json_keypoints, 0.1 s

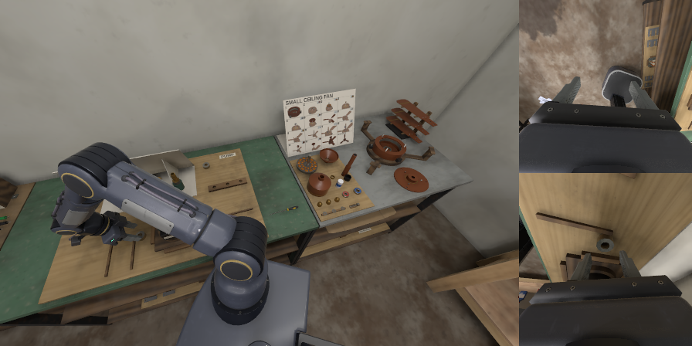R 527 -234 65, -22 -26 -94, 77 -64 0, 52. L 436 400 324, 0 -1 -100, 26 -96 1, 92. Base. Head -76 52. Camera -9 -73 793, 14 -60 -78, -97 -24 0
{"right": {"points": [553.3, -202.6, 178.2, 499.1, -210.9, 65.6, 554.4, -256.9, 65.3]}, "left": {"points": [436.1, 401.5, 444.1, 450.3, 346.3, 324.6, 420.8, 454.4, 323.7]}, "base": [0.0, 0.0, 0.000], "head": [-1.333, 0.901]}

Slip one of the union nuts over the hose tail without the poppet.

{"right": {"points": [553.4, -201.6, 156.9, 499.2, -209.9, 44.2, 554.5, -255.8, 44.0]}, "left": {"points": [436.6, 401.3, 444.0, 450.8, 346.2, 324.4, 421.3, 454.3, 323.6]}, "base": [0.1, 0.1, 0.000]}
